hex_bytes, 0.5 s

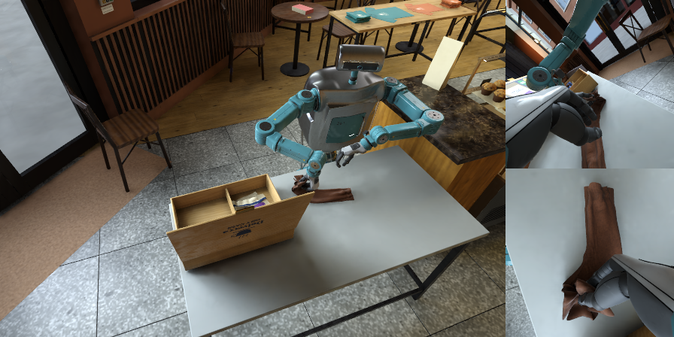R 231 1119 1018, -53 69 49, 51 72 -47, 0, tips 15 35 126, 20 50 125, 4 50 126. L 425 1045 1078, -23 97 -6, 94 24 23, 15, tips 15 -32 125, 21 -62 125, 4 -62 126. Base. Camera 1162, -1 70 71, 100 2 0

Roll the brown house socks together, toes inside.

8058537CC9047FF808FFF800800800800800800800800800800800800800800800D7A800800800800800800800800800800800800
